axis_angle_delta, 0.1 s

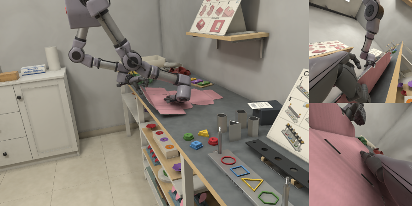R 417 -65 758, 0 34 -94, 0 94 34, 30, tips 56 104 74, 31 145 95, 5 154 102, -20 143 99, -44 120 89. L 278 41 873, 47 -59 -66, -41 51 -75, 29, tips 18 -16 109, 23 -75 110, 5 -44 74, -11 -40 66, -27 -38 59. Base. Camera 49 -1466 1318, 17 93 -33, 98 -21 -8

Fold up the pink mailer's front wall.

right position: -0.4 -0.3 -0.9; rotation: -0.99 -0.14 0.01 2.9; gripper: 1.5; thumb: 0.0 0.0 0.1; index: -0.1 -0.7 0.8; middle: 0.0 -0.8 0.8; ring: 0.0 -0.1 0.1; little: 0.0 0.2 -0.4
left position: 3.3 -0.3 0.5; rotation: 0.58 0.39 -0.71 4.2; gripper: 2.6; thumb: -0.3 -0.3 -0.2; index: 0.0 0.0 0.0; middle: 0.0 0.0 -0.1; ring: 0.0 0.0 -0.1; little: 0.0 0.0 -0.1
base: 0.0 0.0 0.0
